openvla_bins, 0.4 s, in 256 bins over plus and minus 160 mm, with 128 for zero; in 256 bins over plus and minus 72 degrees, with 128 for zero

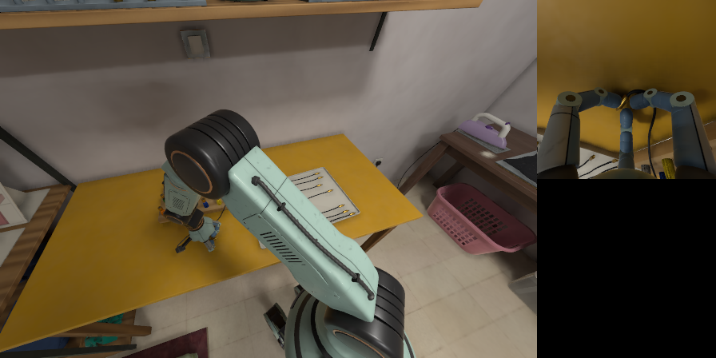R -231 244 727, 11 62 78, -42 -68 60, 13, tips 0 -16 131, 12 7 129, -12 7 129. Base. Head -34 49. Camera 713, 0 -66 -75

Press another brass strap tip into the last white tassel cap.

128 130 130 128 128 128 18 128 126 130 131 129 132 125 129 131 128 128 128 128 128
